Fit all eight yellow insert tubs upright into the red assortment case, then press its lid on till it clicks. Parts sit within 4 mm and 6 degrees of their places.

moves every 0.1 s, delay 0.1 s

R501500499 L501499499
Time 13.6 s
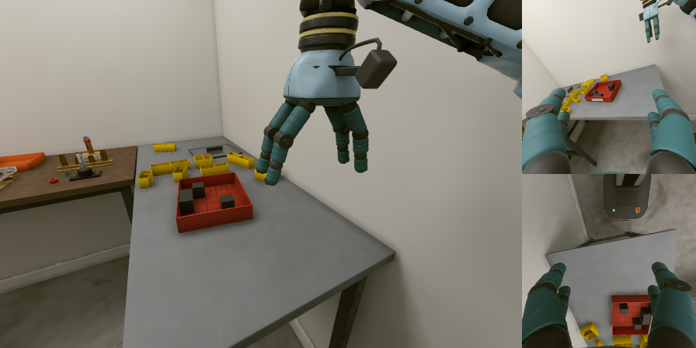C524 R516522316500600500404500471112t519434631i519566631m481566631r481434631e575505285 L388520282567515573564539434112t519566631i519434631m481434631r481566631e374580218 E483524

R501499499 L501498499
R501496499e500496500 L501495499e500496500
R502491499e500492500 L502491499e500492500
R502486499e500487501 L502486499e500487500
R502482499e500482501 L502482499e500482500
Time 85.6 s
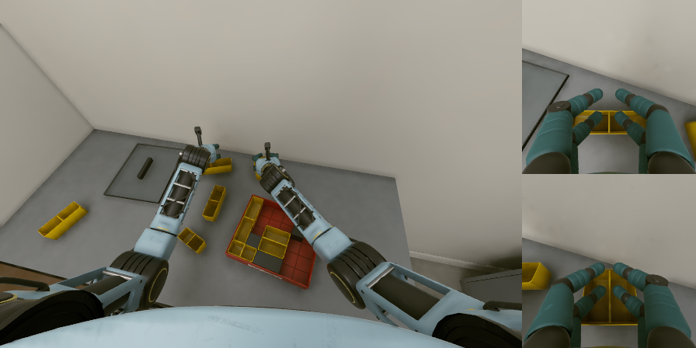C555 R502657377489557581599500513008t519488631i519512631m481511631r481489631e545607268 L447648380489570571599500515016t519516631i519484631m481484631r481516632e436612266 E503556

R501507499t500505500i500495500m500494500r500506500
R501503499m500494500r500505500
R501501499t500505500i500495500m500499499r500501499
R501496499t500501499i500498499m500495498r500505498
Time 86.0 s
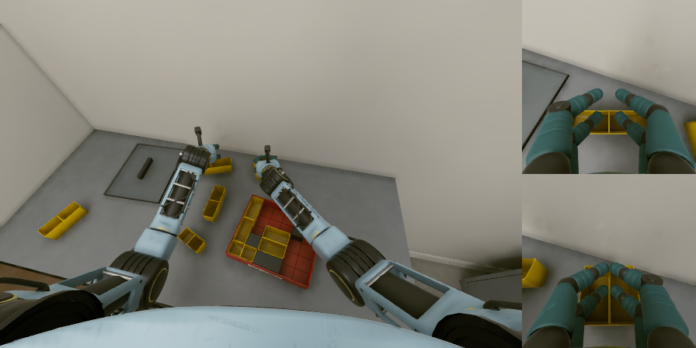C555 R502659377489557581599500514000t519493631i519508631m481508632r481492632e544606268 L447648380489570571599500515016t519516631i519484631m481484631r481516632e436612266 E503556

R500491499t500506497i500490495m500486493r500514493
R500483499t500507496i500488494m500484493r500516493
R500479498t500502499i500497498m500493497r500507497
R501483498
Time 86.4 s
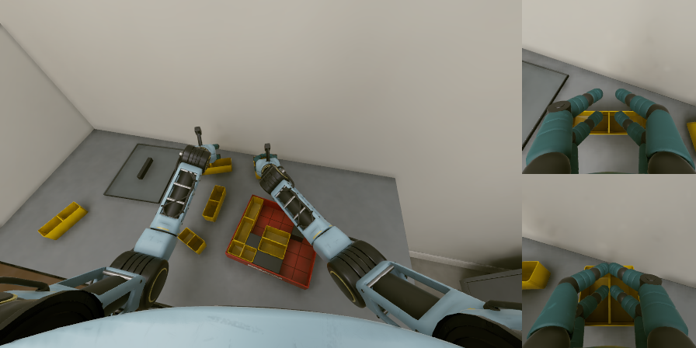C556 R502655377489557581599500514000t519494630i519506630m481508632r481493632e545607267 L447648380489570571599500515016t519516631i519484631m481484631r481516632e436612266 E503556

hold
hold
Ri500497499
hold
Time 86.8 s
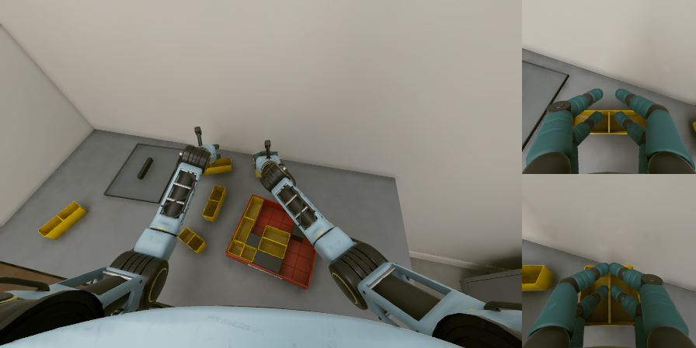C555 R502653377489557581599500514000t519494630i519507630m481508632r481493632e546607267 L447648380489570571599500515016t519516631i519484631m481484631r481516632e436612266 E503556

hold
R501489498499498500500
R502479495497495500500
R504472488495490499500
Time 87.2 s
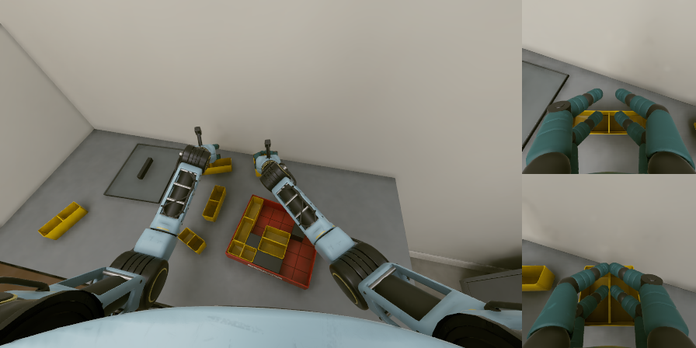C555 R502651377488558580599500515000t519494630i519507630m481508632r481493632e547608267 L447648380489570571599500515016t519516631i519484631m481484631r481516632e436612266 E503556

R506470479493485498500
R508474469492481498500e542504495
R509480463491479497500e546502494
R509487458492477497500
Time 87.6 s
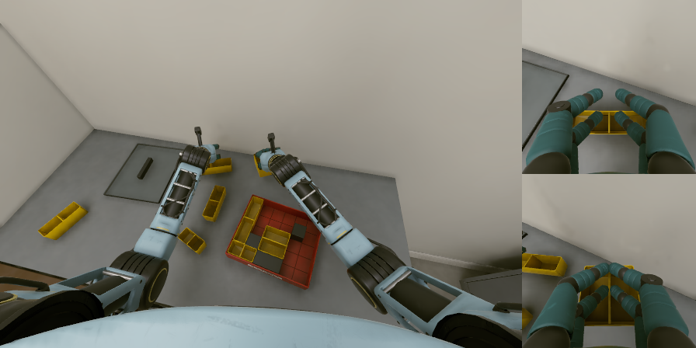C555 R504642369475565572595500533000t519494630i519507630m481508632r481493632e559609265 L447648380489570571599500515016t519516631i519484631m481484631r481516632e436612266 E503556

R509492457493476497500
R509496456495476498500
R509498456496476498500
R510499455498476500500
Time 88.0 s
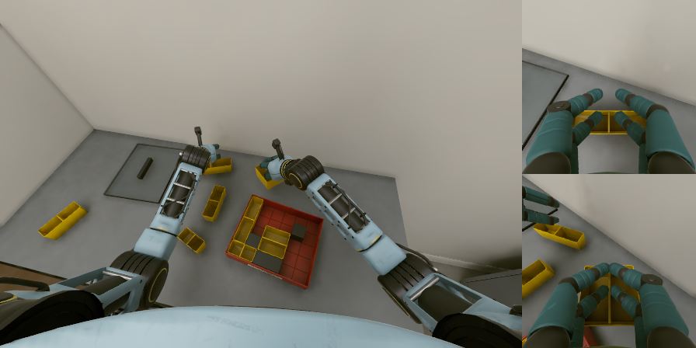C555 R506640355460570559583499556000t519494630i519507630m481508632r481493632e573609260 L447648380489570571599500515016t519516631i519484631m481484631r481516632e436612266 E503556

R511500455500475501500
R512501455502476503500
R512501455503476504500e545484482
R512502454504477506500 L500499499
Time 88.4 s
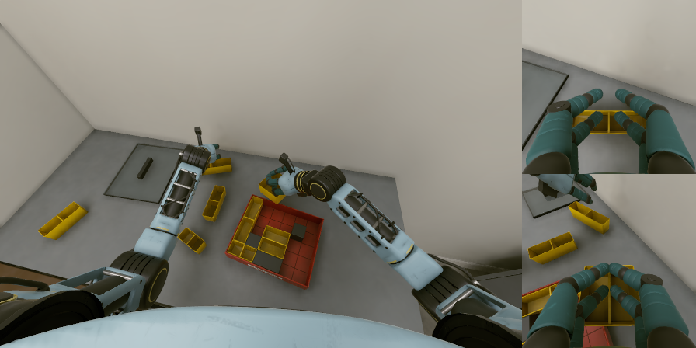C555 R509640340445568548565500576000t519494630i519507630m481508632r481493632e587606254 L447648380489570571599500515016t519516631i519484631m481484631r481516632e436612266 E503556

R512503455504478507500
R512504458504480507500
R511505462503482507500
R509507469503486506500
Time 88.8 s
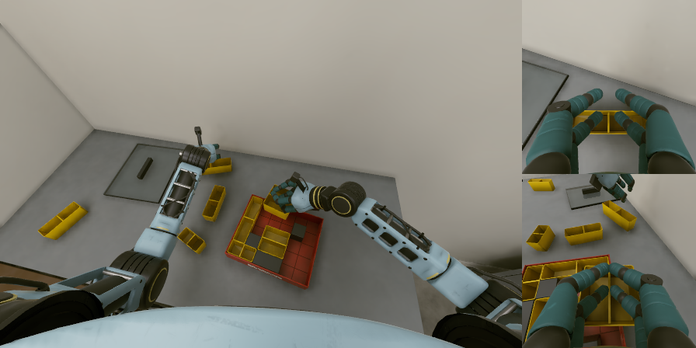C555 R512641326430562536546500589000t519494630i519507630m481508632r481493632e599599248 L447648380489570571599500515016t519516631i519484631m481484631r481516632e436612266 E503556

R507507476502489505500
R504506485
R502503492
R500501496500499501500
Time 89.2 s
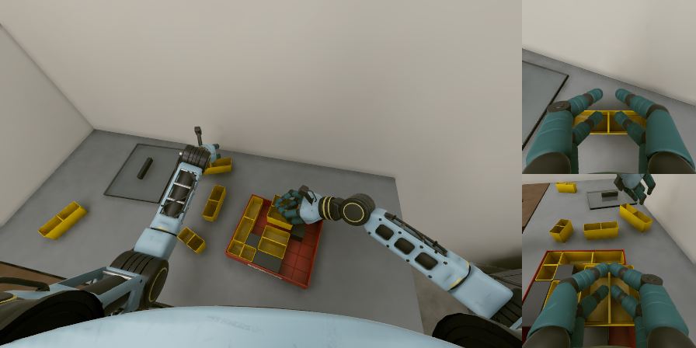C555 R514643320425558530537500593000t519494630i519507630m481508632r481493632e603597245 L447648380489570571599500515016t519516631i519484631m481484631r481516632e436612266 E503556

hold
hold
hold
R500500499 L500507499
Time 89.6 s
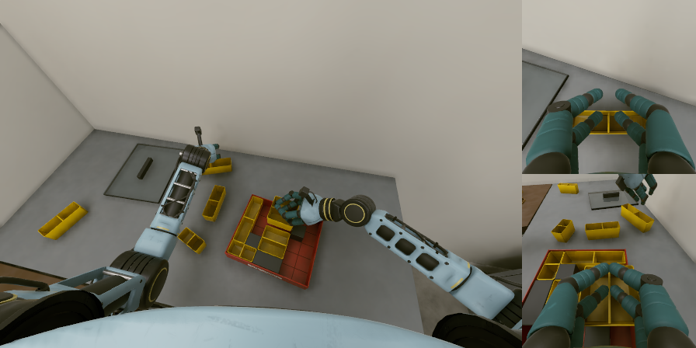C555 R514643320424558530537500593000t519494630i519507630m481508632r481493632e603597245 L447648380489570571599500515016t519516631i519484631m481484631r481516632e436612266 E503556

R500501499 L500514499
R500502500499500501500 L500521499
R500502500 L500523499t500495500i500505500m500505500r500494500
R500503500 L500522499
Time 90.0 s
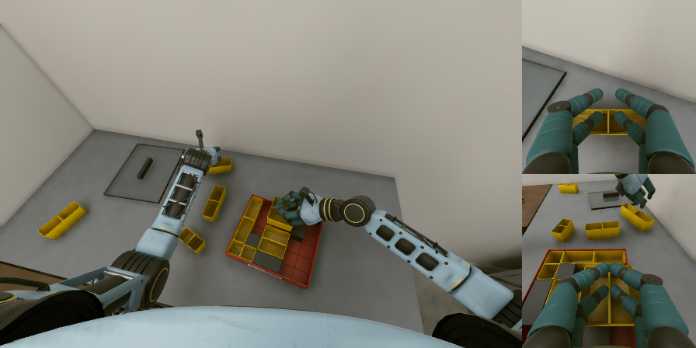C555 R514644320424558530537501593000t519494630i519507630m481508632r481493632e603597245 L447654381489570571599500515014t519515631i519485631m481484631r481515632e436612267 E503556

R500504499 L500518498t500495500i500505500m500505500r500494500
R500505498 L500513498t500495500i500505500m500505500r500494500
R500506498 L499508498t500495500i500505500m500505500r500494500
R500506499 Lt500495500i500505500m500505500r500494500
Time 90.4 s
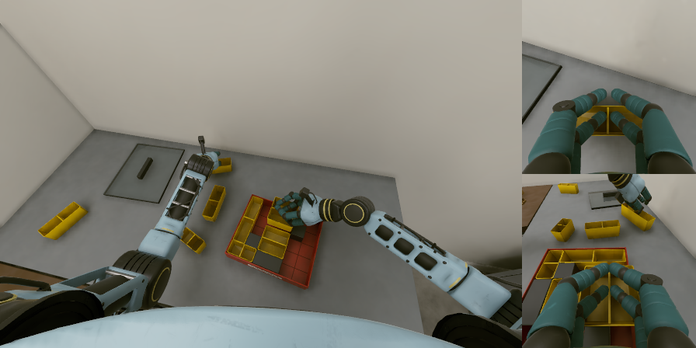C555 R514646320424557529537502593000t519494630i519507630m481508632r481493632e602597245 L447659380489570571599500515002t519509631i519491631m481490631r481508632e437612267 E503556

R500507499 L499500499t500495500i500505500m500505500r500498500
R500506499 L499496499t500496498i500506497m500507497r500492496
R499506499 L499491500t500491494i500515491m500516491r500483490e496499501
R499504499 L499484500t500496497i500507496m500508496r500490495e495499501
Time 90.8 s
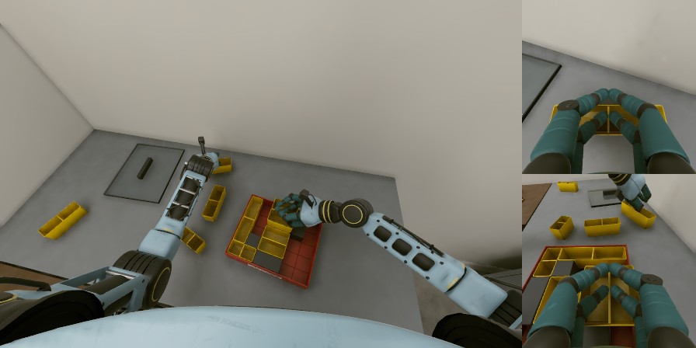C555 R514648320424557529537501593000t519494630i519507630m481508632r481493632e602598245 L447659380489570571599500515000t519506631i519494631m481492631r481506631e437612267 E503556

R499503499 L500479499t500499499i500503498m500504497r500495497
L500483498m500504498r500495498
R500501499 Lt500499500i500502499
hold
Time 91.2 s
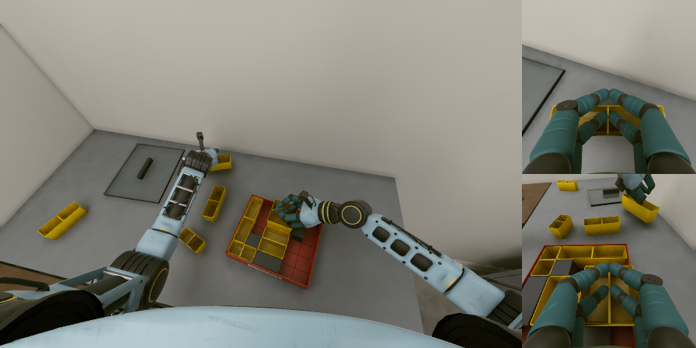C555 R514649320424557529537501593000t519494630i519507630m481508632r481493632e601598245 L447653380489570571599500515000t519506630i519493630m481491631r481506631e436612266 E503556

Lt500499499
hold
Li500503499
L500499499t500498499
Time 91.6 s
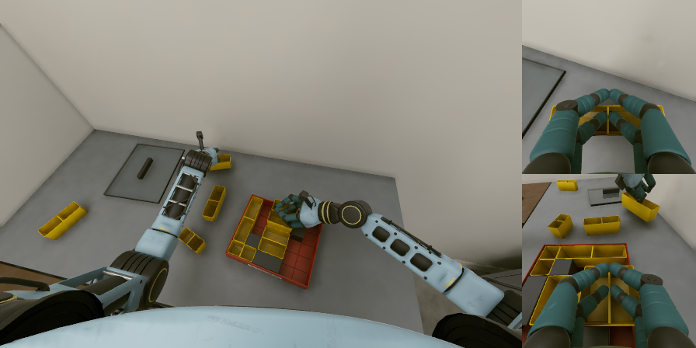C555 R514649320424558529537502593000t519494630i519507630m481508632r481493632e601598245 L447653380489570571599500515000t519507630i519493630m481491631r481506631e436612266 E503556

Li500504499
R498499499 Lt500498500
hold
hold
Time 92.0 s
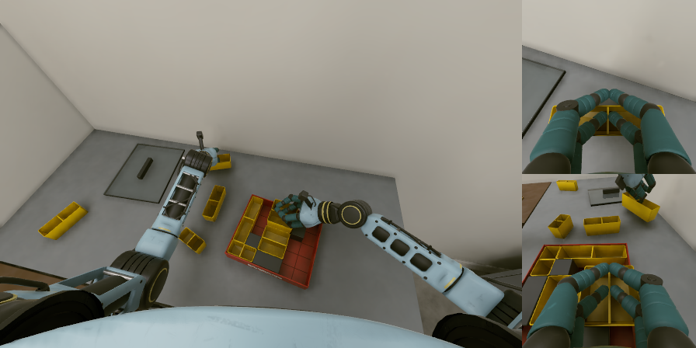C555 R514649320424558529537501593000t519494630i519507630m481508632r481493632e601599245 L447653380489570571599500515000t519507631i519494631m481491631r481506631e436612266 E503556

hold
Li500503498
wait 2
R500505498 L501489498500502499500t500498499
R500511498 L504478495500506499500
